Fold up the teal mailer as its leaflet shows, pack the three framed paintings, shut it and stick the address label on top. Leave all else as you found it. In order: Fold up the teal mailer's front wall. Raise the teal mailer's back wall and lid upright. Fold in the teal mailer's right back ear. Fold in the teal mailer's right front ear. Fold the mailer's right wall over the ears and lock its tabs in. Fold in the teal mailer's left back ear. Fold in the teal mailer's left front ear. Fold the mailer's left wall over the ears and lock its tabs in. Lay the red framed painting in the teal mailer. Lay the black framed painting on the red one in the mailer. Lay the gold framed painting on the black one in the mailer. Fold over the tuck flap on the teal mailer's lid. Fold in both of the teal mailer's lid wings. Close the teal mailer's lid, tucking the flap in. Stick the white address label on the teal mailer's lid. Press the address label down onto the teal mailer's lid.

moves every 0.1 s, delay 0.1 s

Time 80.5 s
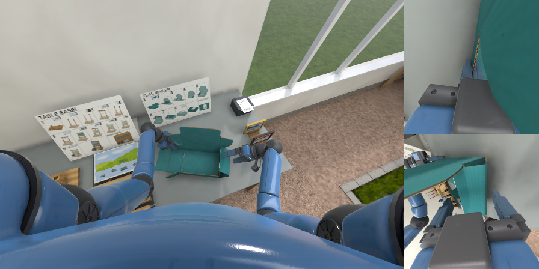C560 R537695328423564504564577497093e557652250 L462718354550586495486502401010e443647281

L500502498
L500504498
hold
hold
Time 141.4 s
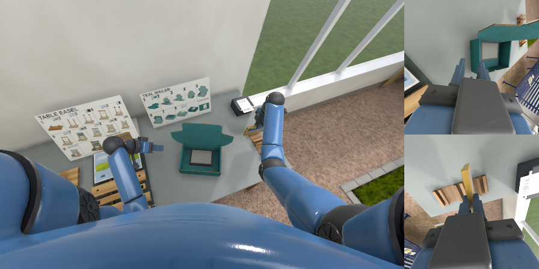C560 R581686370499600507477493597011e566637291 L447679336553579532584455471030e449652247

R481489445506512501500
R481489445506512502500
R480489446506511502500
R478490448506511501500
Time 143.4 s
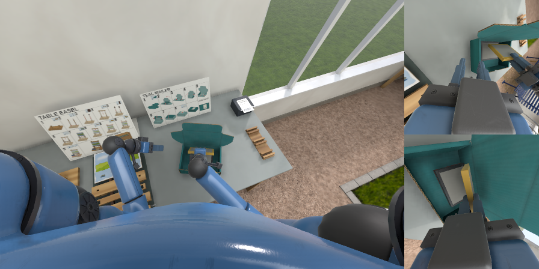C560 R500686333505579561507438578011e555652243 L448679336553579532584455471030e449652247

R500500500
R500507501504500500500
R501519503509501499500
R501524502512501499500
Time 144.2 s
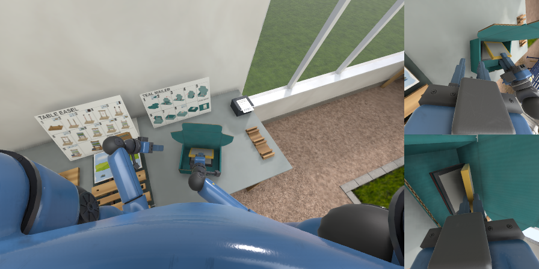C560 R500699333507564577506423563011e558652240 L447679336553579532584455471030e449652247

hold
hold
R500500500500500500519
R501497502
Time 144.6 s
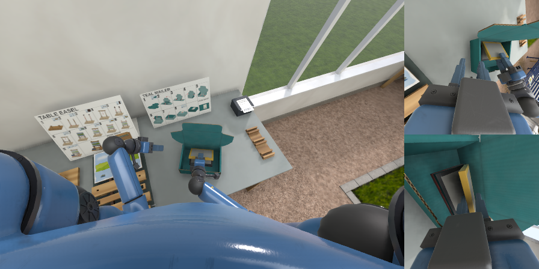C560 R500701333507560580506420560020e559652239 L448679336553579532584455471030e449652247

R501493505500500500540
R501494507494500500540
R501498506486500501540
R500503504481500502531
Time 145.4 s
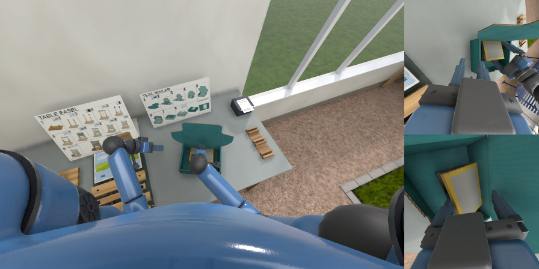C560 R500704337504587548508452587090e550652248 L448679336553579532584455471030e449652247

R500519499480500502500
R500515496485500501500
R500506493
R500500493
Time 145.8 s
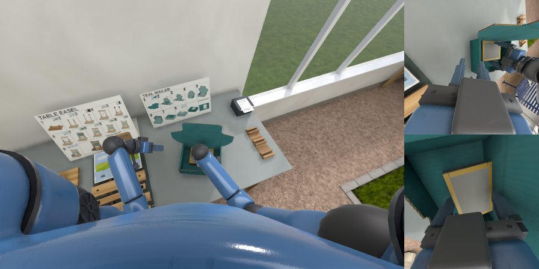C560 R500710335502596529509471595089e547651254 L448679336553579532584455471030e449652247

hold
hold
R500500500
R499500500500500500470
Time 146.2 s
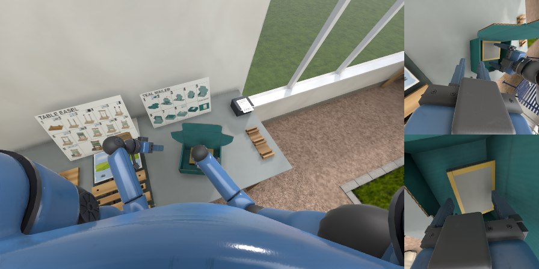C560 R500710335502596529509471595089e547651254 L447679336553579532584455471030e449652247

R501489499499500500500 L502497503494496497500
R505471496498500500460 L506491506483490493500
R515464494496501502460 L508488508477487491500
R528468492492502503460 L508487509476485491500
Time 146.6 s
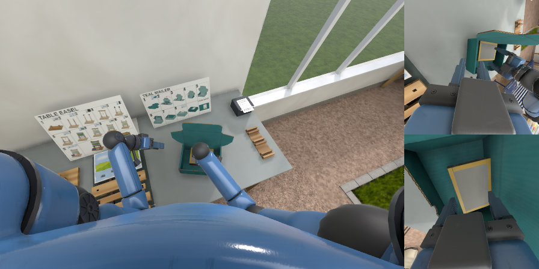C560 R503700333501596526510474596060e548651252 L450676339556580522582444493030e446652255

R539472490492507506470 L509486510479483490500
R545474489496514512500 L509486511482481489500
R548475487499519516500 L509486510483480488500
R549476485501522517500 L509485510483480488500
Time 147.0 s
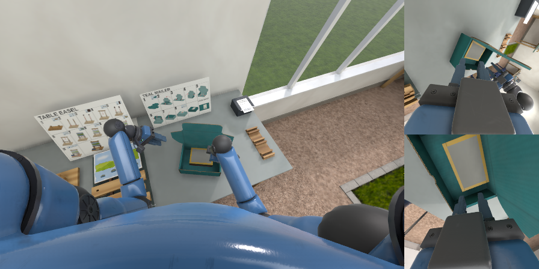C560 R522688328488597521531484594030e555652243 L453670343564575515569435533030e443651263

R549476485502524517500 L509485510482480486500
R548476487502524517500 L509485511480481485500
R541478493501518516500 L509486512478482484500
R532480501500510513500 L509485512477484484500
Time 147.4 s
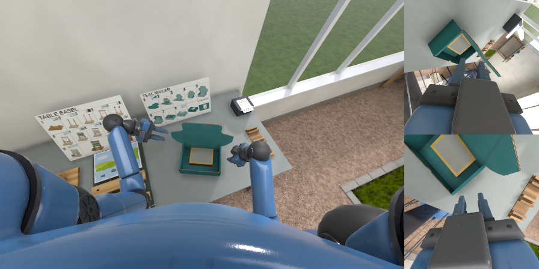C560 R542677323472591530562494578030e554651231 L458663348575565514539440569030e441650270

R521482513500499508500 L509485511476485484500
R510483525500488505500 L509485511475486484500
R502483536501479502500 L510485511474488484500
R498481544504473500500 L510485511473490485500
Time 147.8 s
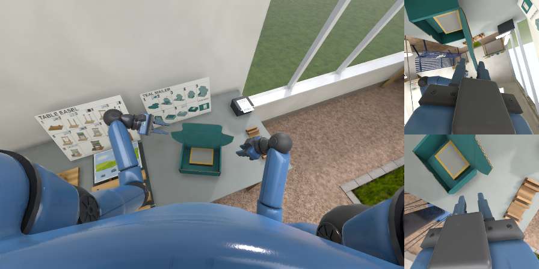C560 R547670330460588526554499584030e555652240 L461657352585552509513462591030e439649274

R495483543507473500500 L513488509475494487500
R493489536507478500500 L516493506479497490500
R492499523503486499500 L520499501485501494500
R491510509498492499500 L523505497492505498500
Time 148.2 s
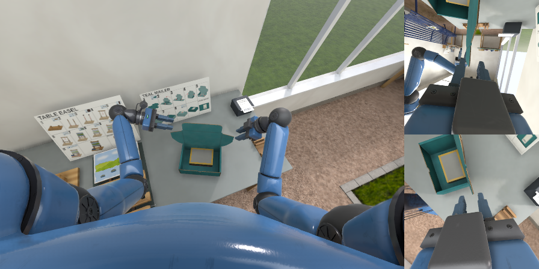C560 R545665347453586517520491598030e559649264 L468653355592538500502495600030e438647280

R493512501497496500500 L518506496496505500500
L508503498
L501500499
hold
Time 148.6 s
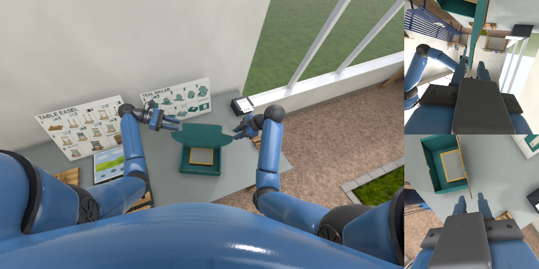C560 R543668348452587512515494599030e559648268 L474655355592537493507501600030e439646282

hold
L500500500
R499502500499500500490 L502501500500500500490
R494511500497498499500 L510504499500501500500
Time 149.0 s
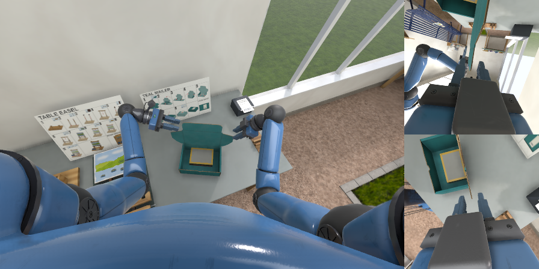C560 R543668348452587512515494599030e559648268 L474655355593537493507501600030e439646282

R490518499496497499500 L517506498
R490519499496498500500 L517507498500501500500
R492515500497498500500 L513505499500501500480
R495508500498499499480 L508503499
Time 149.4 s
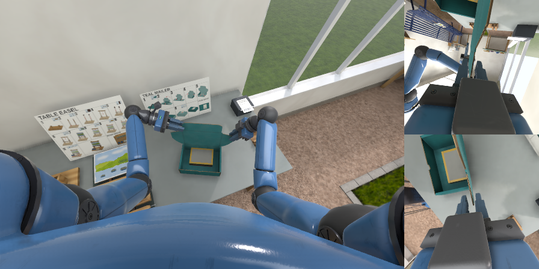C560 R539676348452588506512500599020e558648269 L480658354592537491509501600014e441647281

R498503500 L503501499
R499500500500500500500
hold
hold
R500500500501499500500 L501501497508500500500
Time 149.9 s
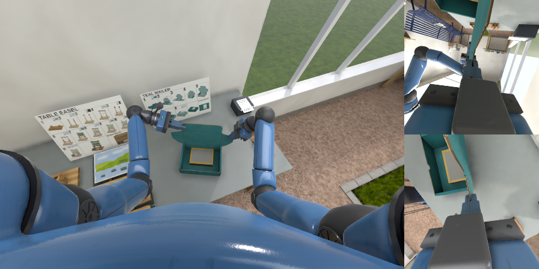C560 R538677348453588504511501599002e558648270 L482658354592537491509501600002e442647281

R500500500502498500500 L501501494518500499500
R499500498503499500500 L501502490526500498500
R499500497503500500500 L500503488531500498500
R499500497503501500500 L500504488534500497500
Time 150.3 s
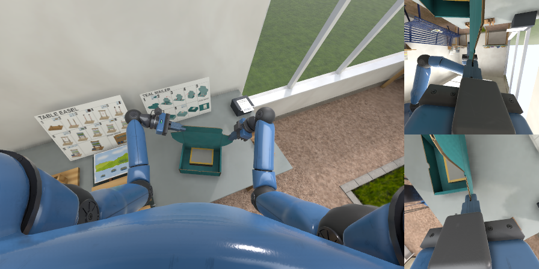C560 R538677348453588506509498600002e558649268 L481659351593536502509471595002e443650270

R499500498503501500500 L501505489535500497500
R499500497503500500500 L501507489537500497500
R499500497503500500500 L501508490538501497500
R499500497503500501500 L501508491538501497500
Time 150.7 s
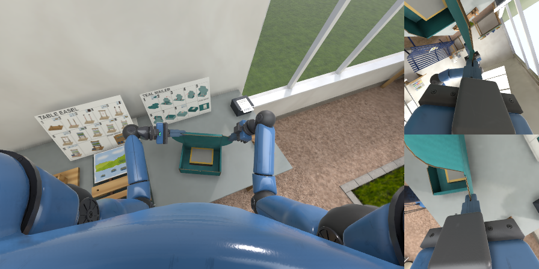C560 R538677347454588511509492599002e557650264 L481661346595525519506426567002e446652256

R499500497 L501508493537500497500
R499500498501500501500 L501508495536500497500
L501508498535500497500
L501508500535500498500
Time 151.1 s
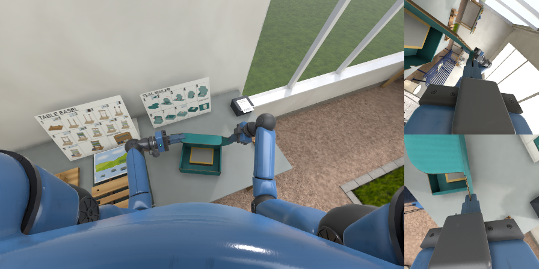C560 R538677346454588515510489599002e557650262 L481664343596506528501402518002e448652251

R499500500499499501500 L501508501534500498500
L501507501533500498500
L502506502531500498500
L502505502527500498500
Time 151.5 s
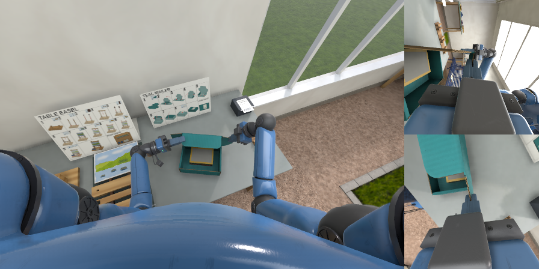C560 R538677346454588514509489599002e557650262 L481668343596488527497405469002e446652255

L501504502523500498500
L501502501514500499500
hold
L501499500502500500500
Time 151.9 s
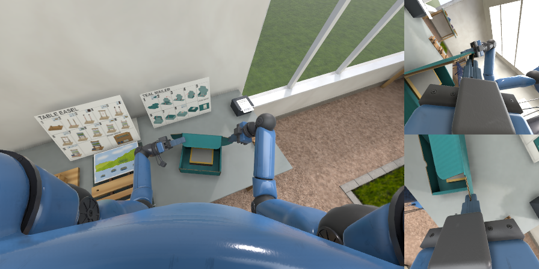C560 R538677346454588514509489599002e557650262 L481669344595479523494416446002e445652259

hold
hold
L501499500501500500518
hold
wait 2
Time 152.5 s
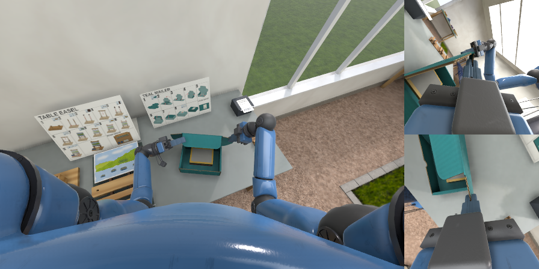C560 R538677346454588514509489599002e557650262 L481669344595479522495417445002e445652259

hold
hold
L497500499498500501510
L482500495491502504500
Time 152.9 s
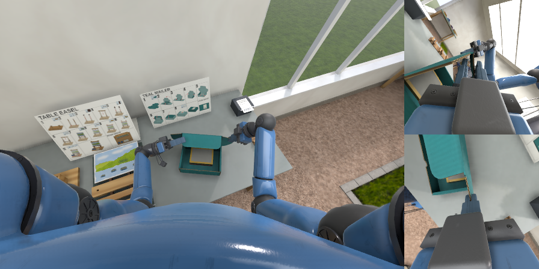C560 R538677346454588514509489599002e557650262 L480669344595480522495417445031e445652259

L467499490487504509500
L472498494499508516500
L485497501515513522500
L492496505522516525500
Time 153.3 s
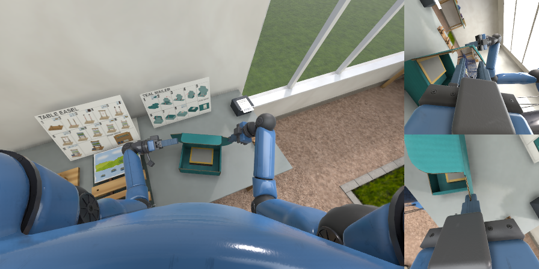C560 R538677346454588514509489599002e557650262 L470669342599498515506415448031e444652260

L493496506523516526500
L492497507524513526500
L491497508525510527500
L490496509527509527500
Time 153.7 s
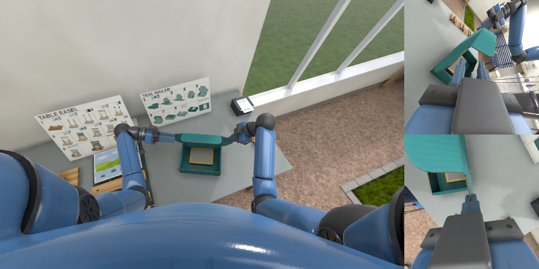C560 R538677346454588513509490599002e557650262 L466667345592540500522450416031e440650270

L489496509527509527500
L489496510526510527500
L490496511526512528495
L490496511524514528500
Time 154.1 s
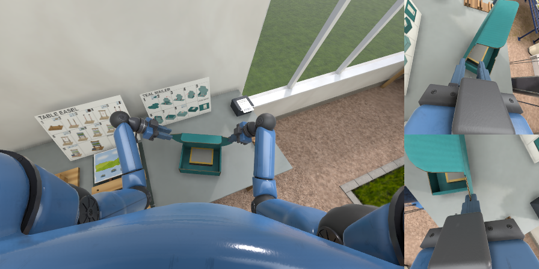C560 R538677346454588514509489599002e557650262 L462666349572569509520492402031e441650271

L491499510519515526500
L498507506510513518500
L505514503501509510500
L505511501498505504500
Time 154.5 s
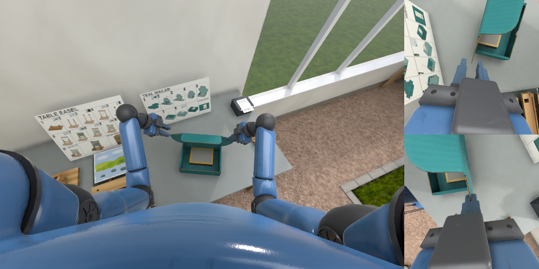C560 R538677346454588514509489599002e557650262 L460668352548587513495518402026e444650272

L502504500
hold
hold
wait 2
L505508500499501500495
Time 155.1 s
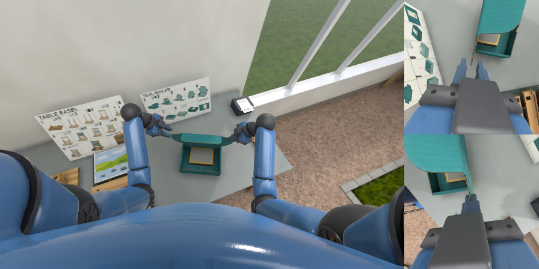C560 R538677346454588514509489599002e557650262 L461669352548587512494517402026e444649273

L509516500497502500500
L510517500497503500500
L508514501498502500500
L504509500499501500479
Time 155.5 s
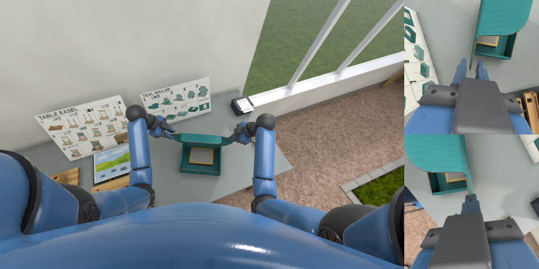C560 R538677346454588513509490599002e557650262 L464675352548587508491513401021e445649273

L502503500
hold
hold
hold
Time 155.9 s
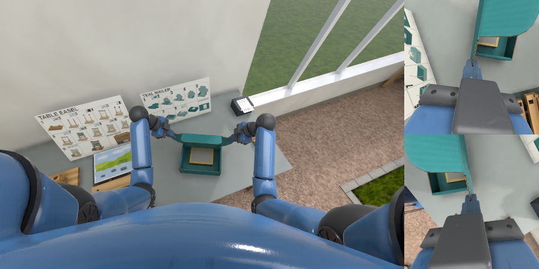C560 R538677346454588514509489599002e557650262 L465677353548587506490512401002e445649273

R499500497500508501500 L501500498499492500500
R499501494500517502500 L501500495498484499500
R497501491500524503500 L501501491499476498500
R496501489500530503500 L502501488499470497500
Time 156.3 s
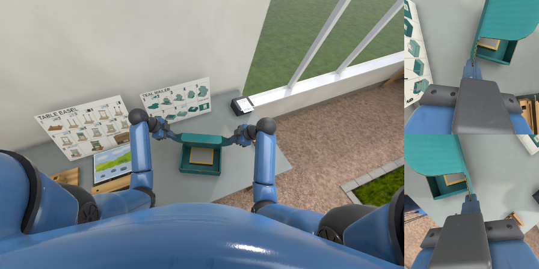C560 R538677344455587521526490596002e557651257 L465677351548587512506511401002e445650269

R494501488500533504500 L504501487499468497500
R492501488500533504500 L506501487500467497500
R491501489501533504500 L507502488500466496500
R490502490501534504500 L508502488501466496500
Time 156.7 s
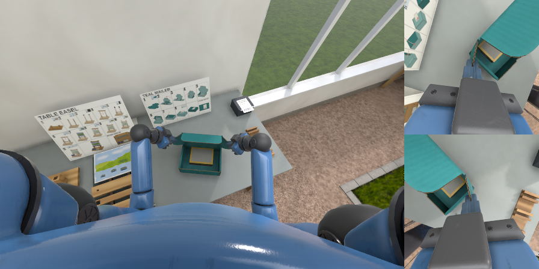C560 R535678339467584542570492571002e555652240 L467678346541584535554509416002e447652252

R488502491502533504500 L509502489501466496500
R488502492502532504500 L510502490502467495500
R488502493503531505500 L511502491502469495500
R488503494504529505500 L510503492503472494500
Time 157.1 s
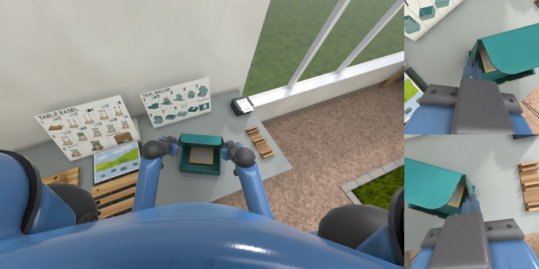C560 R529679335491580559598495522002e560651228 L471679341520580556591506460002e443650232

R489504495505526505500 L509504492504475494500
R491504494506522505500 L508504492506478494500
R493506492509516504500 L506506491509484495500
R495508490512510502500 L503508490512489496500
